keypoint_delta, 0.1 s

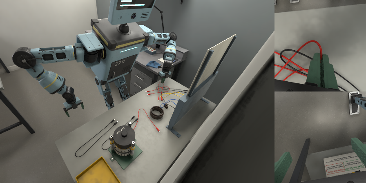R -433 847 667, 1 100 2, 72 -2 70, 110. L 326 753 1028, 0 100 -1, 90 1 43, 3. Base. Camera 1563, 6 66 75, 100 -9 0

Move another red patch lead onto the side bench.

L501463491496500498504500502
